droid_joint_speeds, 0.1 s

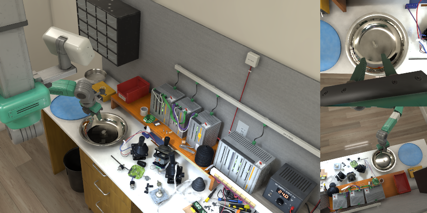R joints -84 84 96 131 115 80 119, 407 133 917, 32 7 -94, 20 -98 0, 40. Torso joints 102. Camera -295 -978 2050, 57 53 -63, 73 -68 8

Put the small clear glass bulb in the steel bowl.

[-0.01, 0.01, -0.01, 0.02, -0.01, 0.01, 0.00, 0.64, 0.000]
